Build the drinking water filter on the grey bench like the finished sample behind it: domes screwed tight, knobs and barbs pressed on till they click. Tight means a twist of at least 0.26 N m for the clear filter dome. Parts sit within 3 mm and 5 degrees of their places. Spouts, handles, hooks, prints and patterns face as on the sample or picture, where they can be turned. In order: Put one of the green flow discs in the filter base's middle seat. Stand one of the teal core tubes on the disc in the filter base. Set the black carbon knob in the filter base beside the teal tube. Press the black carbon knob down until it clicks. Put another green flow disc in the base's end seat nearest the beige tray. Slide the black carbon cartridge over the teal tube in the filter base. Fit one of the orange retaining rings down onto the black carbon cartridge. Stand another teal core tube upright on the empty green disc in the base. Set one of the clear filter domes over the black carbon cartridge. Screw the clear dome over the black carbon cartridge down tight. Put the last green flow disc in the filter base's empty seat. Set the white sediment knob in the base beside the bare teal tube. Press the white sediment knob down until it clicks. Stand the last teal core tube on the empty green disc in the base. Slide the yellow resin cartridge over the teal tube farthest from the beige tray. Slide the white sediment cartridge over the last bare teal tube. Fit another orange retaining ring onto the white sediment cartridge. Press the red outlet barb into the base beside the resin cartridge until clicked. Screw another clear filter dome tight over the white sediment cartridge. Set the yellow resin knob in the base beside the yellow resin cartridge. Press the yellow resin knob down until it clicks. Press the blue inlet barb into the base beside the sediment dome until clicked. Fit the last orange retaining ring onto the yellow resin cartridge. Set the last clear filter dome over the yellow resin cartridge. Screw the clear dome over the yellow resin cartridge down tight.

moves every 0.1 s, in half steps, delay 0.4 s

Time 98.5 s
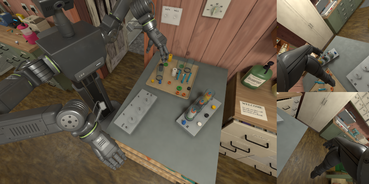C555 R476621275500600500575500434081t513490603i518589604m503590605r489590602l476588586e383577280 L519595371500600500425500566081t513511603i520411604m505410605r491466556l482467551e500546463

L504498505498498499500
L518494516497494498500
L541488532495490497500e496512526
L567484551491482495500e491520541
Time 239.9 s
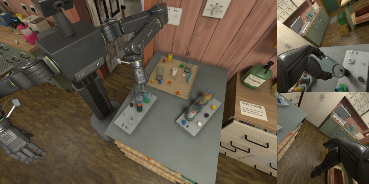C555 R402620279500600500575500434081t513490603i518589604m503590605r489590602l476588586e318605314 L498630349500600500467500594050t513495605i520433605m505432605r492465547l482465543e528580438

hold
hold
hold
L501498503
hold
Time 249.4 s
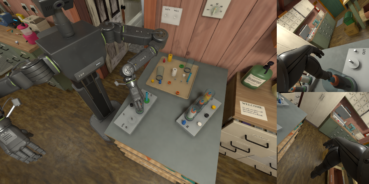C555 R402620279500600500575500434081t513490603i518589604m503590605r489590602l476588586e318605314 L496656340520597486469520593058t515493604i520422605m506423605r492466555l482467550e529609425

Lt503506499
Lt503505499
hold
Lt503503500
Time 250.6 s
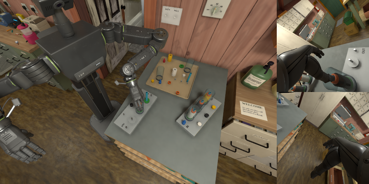C555 R402620279500600500575500434081t513490603i518589604m503590605r489590602l476588586e318605314 L496656341520597486469520593066t512501604i520422605m506422605r492466555l482467550e529609426

L509500536514480527500t498498500e502468520
L509506536513480524500e503478523
L507508528510486518500
L504512517
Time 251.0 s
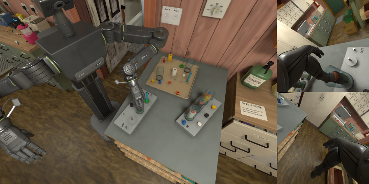C555 R402620279500600500575500434081t513490603i518589604m503590605r489590602l476588586e318605314 L496656343514599492463513592070t515503604i520420605m506421605r492466555l482467550e530607426

L500530507t499500500
L499548502
L499546502
L499530502
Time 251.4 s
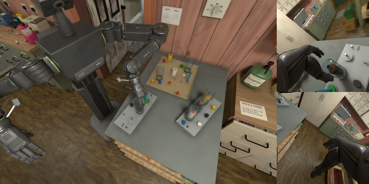C555 R402620279500600500575500434081t513490603i518589604m503590605r489590602l476588586e318605314 L497656348501600499453501588068t513501604i520420605m506421605r492466555l482467550e530602430

hold
hold
hold
Lt500497500i500502500m500503500
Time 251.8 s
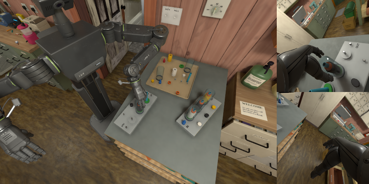C555 R402620279500600500575500434081t513490603i518589604m503590605r489590602l476588586e318605314 L497663348500600500453500588068t513501604i520420605m506421605r492466555l482467550e530606430

Lt500494500i500505500m500505500
Lt500494500m500505500
Lt500494500i500505500m500505500
Lt500494500i500505500m500505500
Lt500495500i500505500m500505500
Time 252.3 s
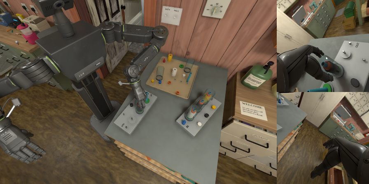C555 R402620279500600500575500434081t513490603i518589604m503590605r489590602l476588586e318605314 L497664348500600500453500588065t513500604i520421605m506422605r492466555l482467550e530607430

Lt500500501i500505500m499500500
Lt500494500i500503500m500503500
Lt501474496i499511499m500512498r500500498l500500499
Lt503458488i498519497m500520495l500500498
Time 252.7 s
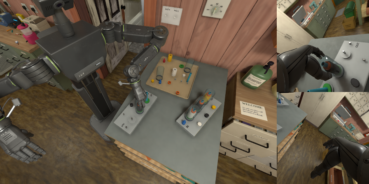C555 R402620279500600500575500434081t513490603i518589604m503590605r489590602l476588586e318605314 L497664348500600500453500588054t513494604i520428605m506427605r492466555l482467550e530607430

L500500504500502500500t505453482i498523495m499523493r500500497
L501500503500522500500t505454483m499524493l501500498
L501500503500544500500t505453482i497525495m499526493r500500498l501500498
L502502501500564500500r500500498
L501502503499572502500r500500498l500500498e501472536
L501504503499576502500
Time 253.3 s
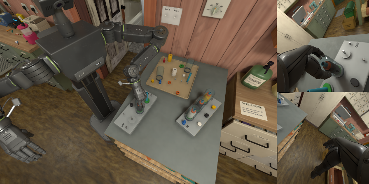C555 R402620279500600500575500434081t513490603i518589604m503590605r489590602l476588586e318605314 L497664348500600500453500588049t512491604i520430605m505428605r492466553l482467548e530607430

L501502503499578502500r500500498l500500498
L502502501499578502500
L502502501497578501500
L502502501498576499500t502453481m502524493r499499499l500499499
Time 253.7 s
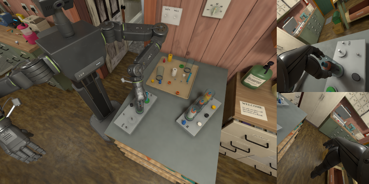C555 R402620279500600500575500434081t513490603i518589604m503590605r489590602l476588586e318605314 L497664348500600501480499598048t514491605i519430605m503429605r492466551l483467546e530604435

L502502501498576499500
L500504500500578500500
L500502500499578502500
L500502500499578502500i498525495r500499499l500499499
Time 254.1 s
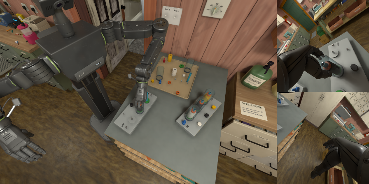C555 R402620279500600500575500434081t513490603i518589604m503590605r489590602l476588586e318605314 L497664348500600501523499597048t514491605i519430605m503430605r492467549l483467544e530598437

L500502500499578502500
L500502500500578500500e498526454
L499502502500580500500
L497504501500580500500e494514440
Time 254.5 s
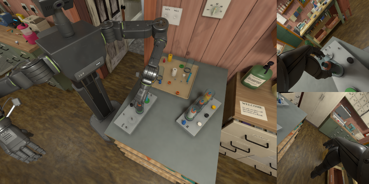C555 R402620280500600500575500434081t513490603i518589604m503590605r489590602l476588586e318605314 L497664348501600501561499579049t514491605i520431605m505430605r491466548l482466543e530598434

L497504501500578500500
L497502501502578501500
L497502501502578501500e488490432
L497502501502580501500e484468422
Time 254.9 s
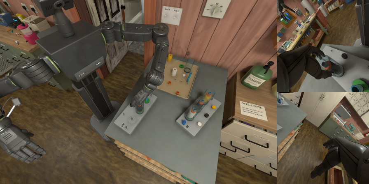C555 R402620280500600500575500434081t513490603i518589604m503590605r489590602l476588586e318605314 L497664349501600500588499547048t513491605i521431605m506429605r492465547l482465543e530603428

Re500498500 L497504501500580500500e480448417
L497502501500580500500e473442413
L498504503500578500500t496453481r500499499e468438415
L500498504500484500500e507510516
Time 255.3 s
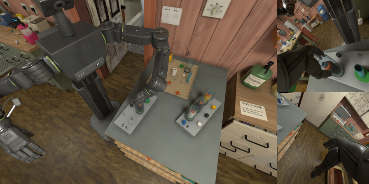C555 R402620280500600500575500434081t513490603i518589604m503590605r489590602l476588586e318605314 L497664348500600500600500506048t514491605i521431605m505430605r492465547l482465543e529604418

Lt486453481m502520493
Lt483453481
hold
Lt491454481m501523493
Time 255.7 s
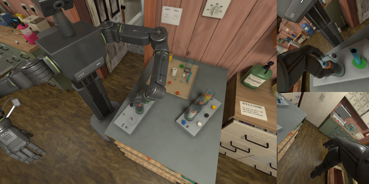C555 R402620279500600500575500434081t513490603i518589604m503590605r489590602l476588586e318605314 L497664348500600500594500465046t526490604i518430605m504433605r492465547l482465543e525595406

Lt493470493i499516498m501515497
Lt499495500i500503500m500503500
L497496501t501500500i500499500m499499500
Lt500501500i500498500m500498500
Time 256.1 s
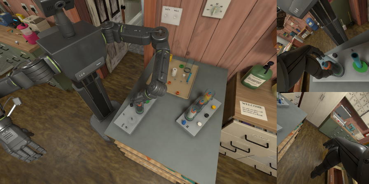C555 R402620280500600500575500434081t513490603i518589604m503590605r489590602l476588586e318606314 L497664348500600499598500482048t517490604i520430605m505430605r492464547l482465542e527599411

L499492502i500498500m500498500e498484496
L499476502t498501500i500497500m500497500e498472496
L498460503t497506499i500493500m500493500r500501502l500501501e498462499
L498442503t495511499i500489500m500489500r500501503l500501504e497452501
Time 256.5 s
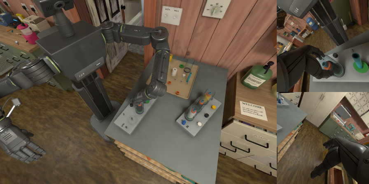C555 R402620279500600500575500434081t513490603i518589604m503590605r489590602l476588586e318605314 L497664348500600499598500482051t519493605i520429605m505429605r492464547l482465542e527599411

L500436504t496507500i500493500m500493500r500500504e496448502
L500444504t497502501i500499500m500498500r500500504l501501505e496458502
L501456503i500503500m500502500e496470502
Lt499498500i500503500m500503500l500501503
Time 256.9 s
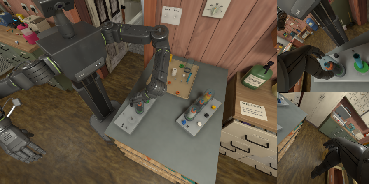C555 R402620279500600500575500434081t513490603i518589604m503590605r489590602l476588586e318606314 L497661348500600500598500481058t518496604i520425606m505425605r492464547l482465543e527595411

Lt499498500r500500502
hold
hold
Lr500501501
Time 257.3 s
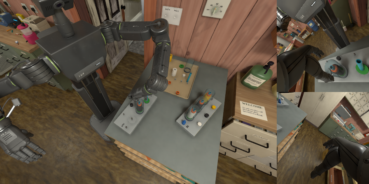C555 R402620279500600500575500434081t513490603i518589604m503590605r489590602l476588586e318605314 L497652348500600499598500481070t514502605i520420606m505419605r492465552l482467548e527588411

L507498504500496500500
L529498506500482496500
L565498512501462491500r500500501e512506542
L610496523500436484500r500500501e518512574
L655496541502408482500e519514608
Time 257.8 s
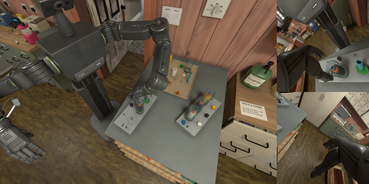C555 R402620279500600500575500434081t513490603i518589604m503590605r489590602l476588586e318606314 L497651348500600500598500481066t513500605i520421606m505421605r492466554l482468550e526587411

L697494569501382479500e514516638
L729494605503358480500e504522662
L748492647500340484500
L753494695498328487500
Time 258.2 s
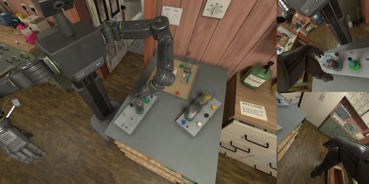C555 R402620279500600500575500434081t513490603i518589604m503590605r489590602l476588586e318605314 L508650350505600501600495504066t513500605i520421606m505421605r492466555l482468550e528588417

L742494740495322492500
L719496778491322495500
L683500802488328497500
L641502809483340497500
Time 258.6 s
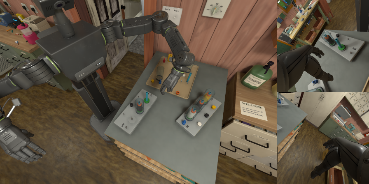C555 R402620279500600500575500434081t513490603i518589604m503590605r489590602l476588586e318605314 L545649366511599509567486573066t513500605i520421606m505421605r492466555l482468550e529591441

L597504797482356496500
L562504766484378495500
L533504717487404494500
L515502659490432496500
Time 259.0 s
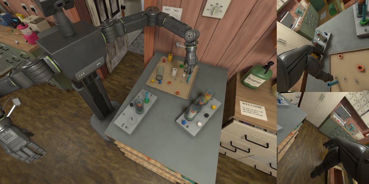C555 R402620280500600500575500434081t513490603i518589604m503590605r489590602l476588586e318605314 L579649409502599511477490597066t513500605i520421606m505421605r492466555l482468550e520596471

L505500595495460497500
L501500545498480499500
hold
hold
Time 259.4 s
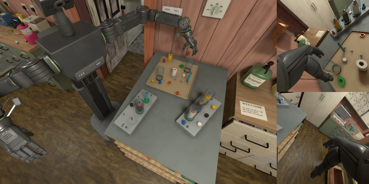C555 R402620280500600500575500434081t513490603i518589604m503590605r489590602l476588586e318605314 L590650450499600502422498563066t513500605i520421606m505421605r492466555l482468550e505600489

hold
hold
L497498501
hold
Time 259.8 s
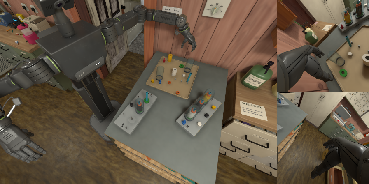C555 R402620280500600500575500434081t513490603i518589604m503590605r489590602l476588586e318605314 L590650459500600500415500552066t513500605i520421606m505421605r492466555l482468550e501601493

hold
L497498498
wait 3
L497498501
hold
L497496501t500498500i500502500m500503500
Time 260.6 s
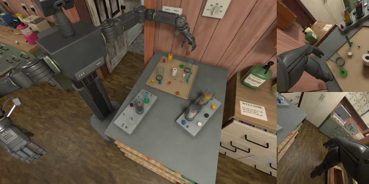C555 R402620280500600500575500434081t513490603i518589604m503590605r489590602l476588586e318605314 L590650458500600500415500552066t513500605i520421606m505421605r492466555l482468550e500601493

L497482501500494500500t500496500i500504500m500504500
L497470501500486500500
L499480502498472499500t500489500i499504500m500505499r500500499
L499502502500462500500t500499500i500501500m501501500r500501500
L501528503500454500500t500490500i500505500m500505500r500500499
L499546502500452500500t500504500i500499500m500499501r500500501
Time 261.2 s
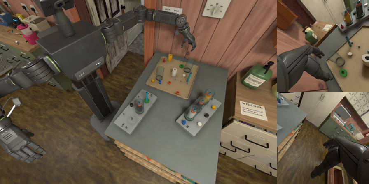C555 R402620280500600500575500434081t513490603i518589604m503590605r489590602l476588586e318605314 L590649458500600500414500551061t513498605i520424606m505424605r492466555l482468550e500601493

L499556502501452498500e499504497
L497558501501452498500m500497500e505506496
L497560501501452498500
L497560501500450500500
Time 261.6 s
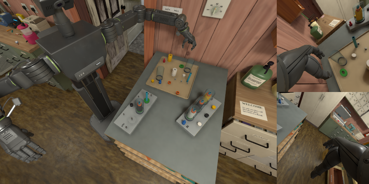C555 R402620280500600500575500434081t513490603i518589604m503590605r489590602l476588586e318605314 L590650459499600500405499532050t513490605i520428606m505428605r492466555l482468550e499601494

L498560499498450499500
L498560499498450499500
L500562500500452500500
L497570501500456500500
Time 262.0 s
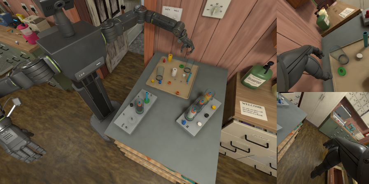C555 R402620280500600500575500434081t513490603i518589604m503590605r489590602l476588586e318605314 L590659459500600500400500506058t513496605i520425606m505425605r492466556l482468550e500601493

L500588500500468500500
L497604501
L497600501
L497582501
